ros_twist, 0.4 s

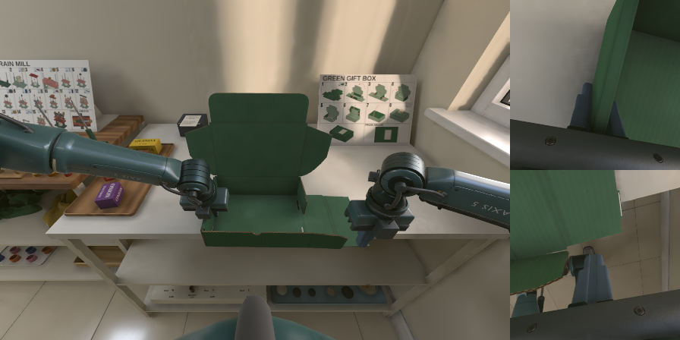R 374 -257 50, 0 -1 -100, -1 -100 1, 0. L 483 123 22, 34 0 -94, -1 -100 -1, 9. Base. Head 0 39. Camera 114 0 479, 78 0 -63, 0 -100 0

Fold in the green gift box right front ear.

right_twist: {linear: {x: -0.046, y: 0.068, z: -0.027}, angular: {x: 0.00, y: 0.00, z: -0.01}}
right_gripper: {position: 0.000}
left_twist: {linear: {x: 0.000, y: 0.000, z: 0.000}, angular: {x: 0.00, y: 0.00, z: 0.00}}
left_gripper: {position: 0.000}
cmd_vel: {linear: {x: 0.000, y: 0.000}, angular: {z: 0.000}}
head: {pan: 0.00, tilt: 0.00}
